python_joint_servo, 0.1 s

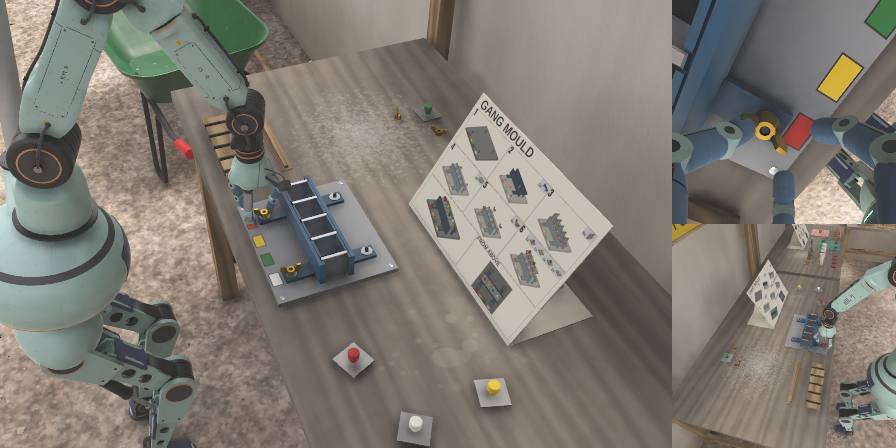R joints 17 15 127 5 31 159, 338 -105 46, -1 0 -100, -100 0 1, 48, tips 0 -33 147, 27 16 146, -27 16 147. Torso joints 256. Base. Camera 74 -1177 1076, 28 66 -70, 92 -39 0
arm.servo_j([0.294, 0.257, 2.217, 0.091, 0.536, 2.768])
arm.gripper.move(0.048)
arm.move_thumb(0.000, -0.033, 0.147)
arm.move_index(0.027, 0.016, 0.146)
arm.move_middle(-0.027, 0.016, 0.147)
torso.move(0.256)
base.move(0.000, 0.000, 0.000)

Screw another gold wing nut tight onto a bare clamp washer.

arm.servo_j([0.315, 0.262, 2.209, 0.096, 0.531, 2.770])
arm.move_thumb(0.000, -0.034, 0.147)
arm.move_index(0.028, 0.016, 0.146)
